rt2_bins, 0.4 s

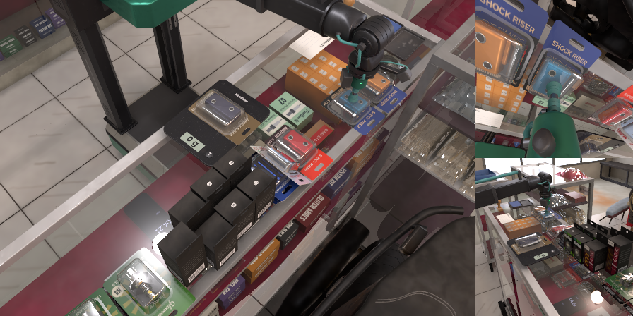R 799 15 34, 2 0 -100, 67 -74 1, 40. Camera 1061 -657 820, -37 38 -85, 72 69 -1

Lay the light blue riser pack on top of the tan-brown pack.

0 128 128 123 128 130 127 0
